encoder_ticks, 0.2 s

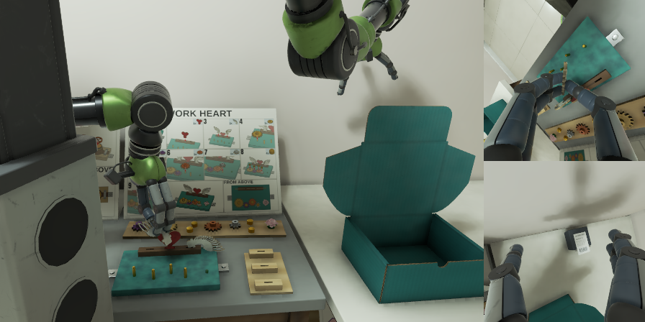R joints 22 37 78 32 -105 51, 729 -423 348, 56 -20 -81, 21 -91 37, 126, tips 0 -75 146, 12 74 147, -12 74 147. L joints -61 -15 109 -13 -106 -61, 200 -43 104, -23 -32 -92, 42 82 -39, 0, tips 0 7 145, 12 -7 146, -12 -7 146. Torso joints 779. Base. Camera -356 -356 463, 91 24 -33, 27 -96 3
2303,2467,2940,2412,849,2623,126,0,-75,146,12,74,147,-12,74,147,1356,1882,3287,1897,847,1357,0,0,7,145,12,-7,146,-12,-7,146,779,0,0,2048

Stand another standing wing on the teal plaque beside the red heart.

2303,2467,2940,2411,849,2623,126,0,-75,146,12,74,147,-12,74,147,1330,1890,3278,1786,840,1139,0,0,-10,136,12,7,139,-12,8,139,779,0,0,2048
